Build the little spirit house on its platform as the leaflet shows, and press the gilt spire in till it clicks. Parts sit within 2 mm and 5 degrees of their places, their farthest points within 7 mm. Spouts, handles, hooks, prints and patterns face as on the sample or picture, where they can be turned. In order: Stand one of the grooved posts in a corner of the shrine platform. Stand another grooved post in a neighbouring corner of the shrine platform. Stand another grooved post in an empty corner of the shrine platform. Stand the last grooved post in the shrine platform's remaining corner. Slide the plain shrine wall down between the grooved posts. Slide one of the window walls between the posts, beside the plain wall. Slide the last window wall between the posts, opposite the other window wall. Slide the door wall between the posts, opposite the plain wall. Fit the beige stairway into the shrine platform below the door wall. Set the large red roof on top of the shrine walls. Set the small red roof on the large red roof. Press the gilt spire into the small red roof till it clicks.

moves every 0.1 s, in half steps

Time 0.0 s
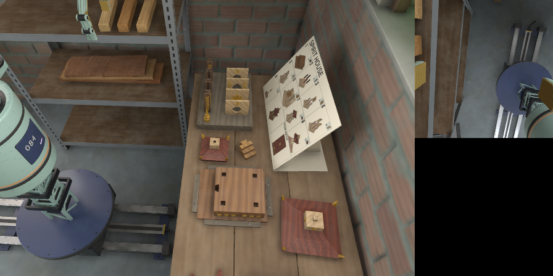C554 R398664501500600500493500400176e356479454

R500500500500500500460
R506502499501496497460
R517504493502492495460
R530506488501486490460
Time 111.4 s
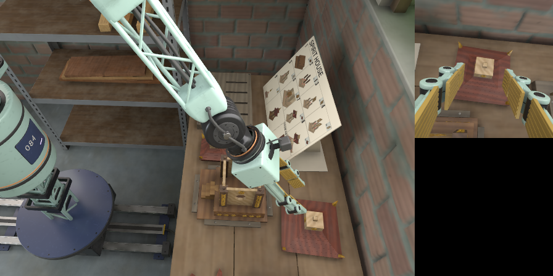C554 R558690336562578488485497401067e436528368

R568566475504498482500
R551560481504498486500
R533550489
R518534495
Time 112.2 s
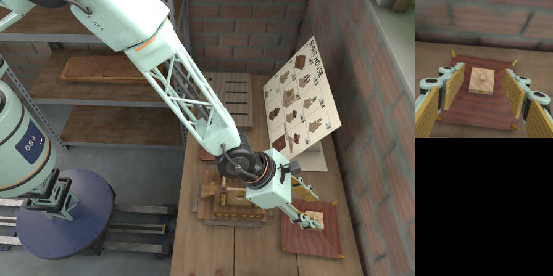C554 R569703332567574491486500401068e447545362

hold
R506514499
R512530498
R517544498
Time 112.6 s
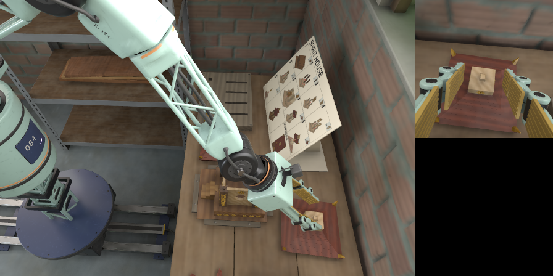C554 R570707332567574491486500401067e448548362

R517544498
R517542498
R515538499
R511528499
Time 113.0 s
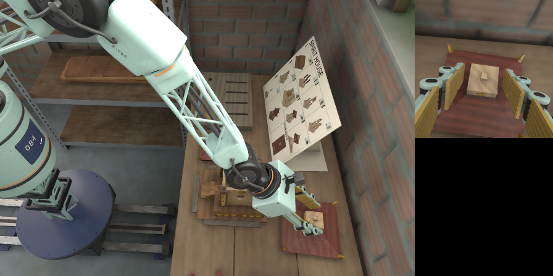C554 R574716332567574491486500401067e453556361

R508520498
R504510498
hold
hold
R500500500500500500460
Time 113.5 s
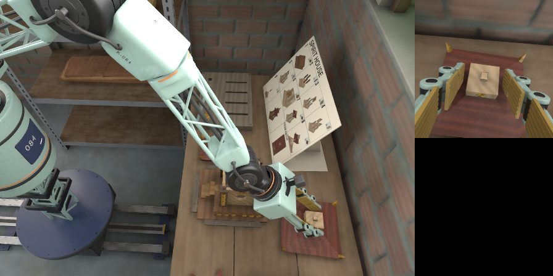C554 R575718332567573491486500401068e454559360

R500502500500500500460
R500502500500500500460
R500500500500500500460
R500500500500500500460
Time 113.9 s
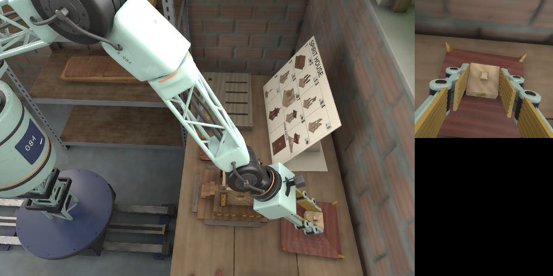C554 R575718332567573491486500401049e454559360

R500500500500500500490
R500500500500500500490
R500500500500500500490
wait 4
R500484500
R500464500
R500438500
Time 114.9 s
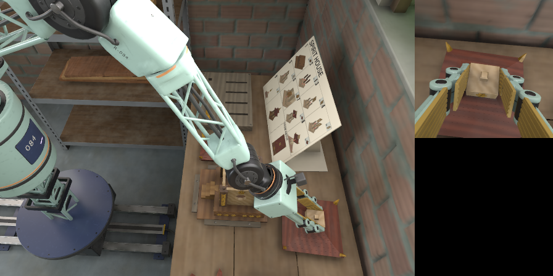C554 R575714332567574491486500401049e453557361

R498418501
R498404501
R498394501499498498500
R498396501
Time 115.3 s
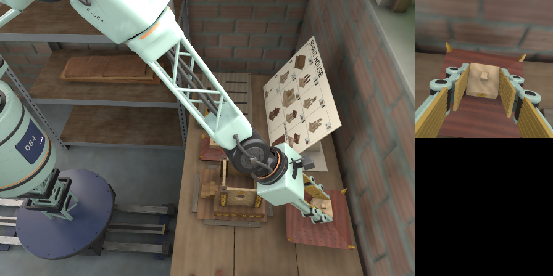C554 R574694332567574491487500401049e446543363

R495398503500498500500
R482400509502496499500
R466404516
R447418528499496498500
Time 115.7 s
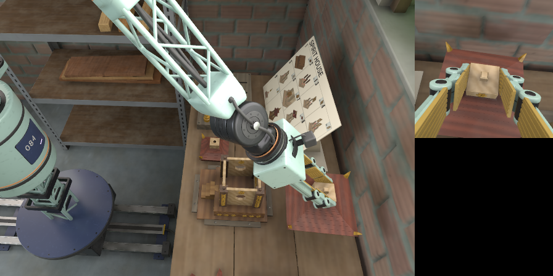C554 R569673334568573492489500401049e436528366

R429442541500496500500
R420466545
R414486546501498502500
R412498547501496502500
